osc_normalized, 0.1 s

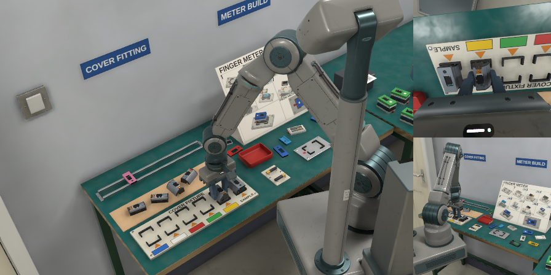R 318 363 29, 0 0 -100, -39 92 0, 34. Base. Camera -796 545 1174, 77 -11 -63, -21 -98 -8

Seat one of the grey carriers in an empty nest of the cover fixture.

[-0.001, 0.003, -0.014, 0.000, 0.000, 0.000, 0.57, 0.000, 0.000, 0.000]
